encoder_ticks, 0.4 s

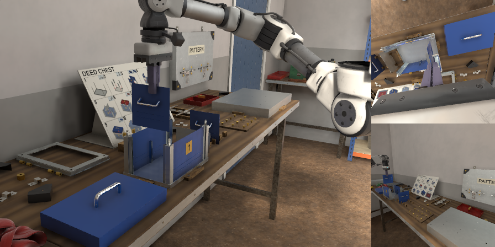R joints 39 115 -79 90 115 -100 56, 738 97 267, 1 0 -100, 1 100 0, 2. Torso joints 575. Base. Camera 224 868 445, 45 -84 -28, -88 -48 2
2493,3354,1153,3076,3355,912,2688,2,575,0,0,2048

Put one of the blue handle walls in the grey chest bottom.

2479,3336,1137,3097,3338,932,2706,0,575,0,0,2048
